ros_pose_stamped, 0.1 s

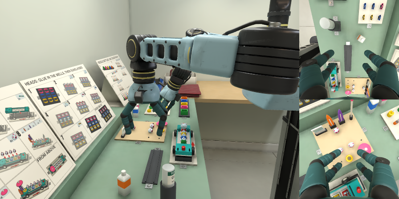R 454 -144 117, 42 -20 -88, -43 -90 0, 36, tips 19 -26 131, 19 26 131, -19 26 131, -19 -26 131. L 453 258 202, 0 0 -100, 100 2 0, 69, tips 19 43 131, 19 -43 131, -19 -43 131, -19 43 131. Base. Camera 345 814 450, 16 -95 -28, -99 -16 -1
right_pose: {position: {x: 0.4540, y: -0.1445, z: 0.1167}, orientation: {x: 0.947, y: -0.213, z: 0.234, w: 0.054}}
right_gripper: {position: 0.0363}
right_thumb: {thumb_x: 0.0188, thumb_y: -0.0263, thumb_z: 0.1312}
right_index: {index_x: 0.0186, index_y: 0.0262, index_z: 0.1311}
right_middle: {middle_x: -0.0186, middle_y: 0.0261, middle_z: 0.1310}
right_ring: {ring_x: -0.0186, ring_y: -0.0261, ring_z: 0.1308}
left_pose: {position: {x: 0.4529, y: 0.2585, z: 0.2017}, orientation: {x: 0.700, y: 0.714, z: -0.002, w: 0.001}}
left_gripper: {position: 0.0694}
left_thumb: {thumb_x: 0.0186, thumb_y: 0.0430, thumb_z: 0.1308}
left_index: {index_x: 0.0186, index_y: -0.0426, index_z: 0.1309}
left_middle: {middle_x: -0.0186, middle_y: -0.0428, middle_z: 0.1308}
left_ring: {ring_x: -0.0186, ring_y: 0.0429, ring_z: 0.1310}
base: {forward: 0.0000, left: 0.0000, turn_left: 0.000}

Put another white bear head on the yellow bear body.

right_pose: {position: {x: 0.4765, y: -0.1559, z: 0.1102}, orientation: {x: 0.963, y: -0.117, z: 0.242, w: 0.031}}
right_gripper: {position: 0.0365}
right_thumb: {thumb_x: 0.0188, thumb_y: -0.0264, thumb_z: 0.1312}
right_index: {index_x: 0.0186, index_y: 0.0257, index_z: 0.1314}
right_middle: {middle_x: -0.0186, middle_y: 0.0257, middle_z: 0.1313}
right_ring: {ring_x: -0.0186, ring_y: -0.0267, ring_z: 0.1312}
left_pose: {position: {x: 0.4529, y: 0.2586, z: 0.2016}, orientation: {x: 0.700, y: 0.714, z: -0.001, w: 0.000}}
left_gripper: {position: 0.0695}
left_index: {index_x: 0.0186, index_y: -0.0424, index_z: 0.1309}
left_middle: {middle_x: -0.0186, middle_y: -0.0430, middle_z: 0.1307}
left_ring: {ring_x: -0.0186, ring_y: 0.0432, ring_z: 0.1310}
base: {forward: 0.0000, left: 0.0001, turn_left: 0.000}
